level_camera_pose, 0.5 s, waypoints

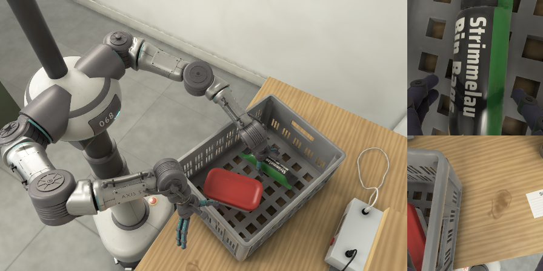R -2 795 256, 37 88 -29, -63 0 -77, 83, tips 0 -64 87, 8 63 88, -8 63 88. L 212 966 508, 40 91 -5, -62 23 -75, 66, tips 0 39 96, 8 -38 97, -8 -38 97. Camera 1016, 1 84 54, 100 -1 0
R500699314537588471437500423083t500500500i500500500m500500500 L553741377540591495438523425066t500500500i500500500m500500500

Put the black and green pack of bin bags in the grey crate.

Ri500499499m500501499 L547712380540591495438523425066t500501500
